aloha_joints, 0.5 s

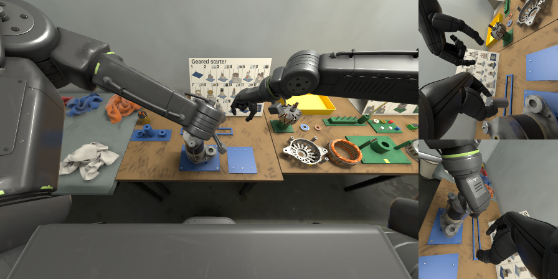R joints 117 54 -115 124 92 -43 15, 451 -108 277, 0 1 -100, 58 82 0, 22, tips 13 15 104, 13 63 105, 6 36 62, -8 33 55, -18 32 50. L joints 112 17 -115 127 51 -71 74, 434 -9 231, 25 28 -93, -76 65 -1, 9, tips 13 -24 104, 14 -53 105, 6 -38 52, -8 -36 47, -18 -35 43. Torso joints 743. Base. Head 0 56. Camera 124 -2 621, 56 0 -83, 0 -100 0
[1.952, 0.304, -2.000, 2.214, 0.893, -1.233, 1.297, 0.11, 0.013, -0.024, 0.104, 0.014, -0.053, 0.105, 0.006, -0.038, 0.052, -0.008, -0.036, 0.047, -0.018, -0.035, 0.043, 2.037, 0.942, -2.009, 2.156, 1.610, -0.746, 0.262, 0.27, 0.013, 0.015, 0.104, 0.013, 0.063, 0.105, 0.006, 0.036, 0.062, -0.008, 0.033, 0.055, -0.018, 0.032, 0.050, 0.743, 0.000, 0.000, 0.000, 0.000, 0.978]

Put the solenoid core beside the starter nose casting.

[1.743, 0.211, -2.161, 2.143, 0.618, -1.240, 1.451, 0.00, 0.014, -0.036, 0.101, 0.015, -0.041, 0.101, 0.006, -0.038, 0.052, -0.008, -0.035, 0.048, -0.018, -0.035, 0.043, 2.038, 0.944, -2.009, 2.158, 1.608, -0.745, 0.264, 0.27, 0.013, 0.016, 0.104, 0.013, 0.063, 0.105, 0.006, 0.036, 0.062, -0.008, 0.033, 0.055, -0.017, 0.032, 0.049, 0.743, 0.000, 0.000, 0.000, 0.001, 0.976]
